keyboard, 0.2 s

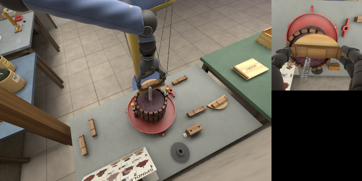R 21 611 466, 4 100 -9, 93 0 36, 126, tips 0 -75 177, 15 74 179, -15 74 178. Base. Camera 1631, -9 82 56, 99 11 0

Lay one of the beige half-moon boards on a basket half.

> a20 f17 s13 q2 x14 B 0 0 0.1
